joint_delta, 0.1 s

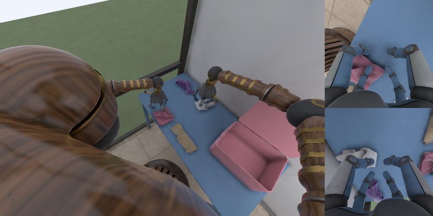R joints 7 80 -106 74 85 -72 -34, 707 96 929, 0 0 -100, -22 98 0, 44, tips 0 -32 179, 32 0 179, 0 31 179, -32 0 178. L joints 80 61 -113 109 55 -81 -81, 529 389 827, 0 0 -100, 50 87 0, 68, tips 0 44 179, 44 0 179, 0 -43 179, -43 0 179. Torso joints 459. Base. Head 35 58. Camera 94 43 1684, 43 30 -85, 57 -82 0

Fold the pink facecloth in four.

R500500500500500500500501t500500500i500500500m500500500r500500500 L499496495511494495514501t500500499i500500500m500500499r499500500 B500500500 E499500
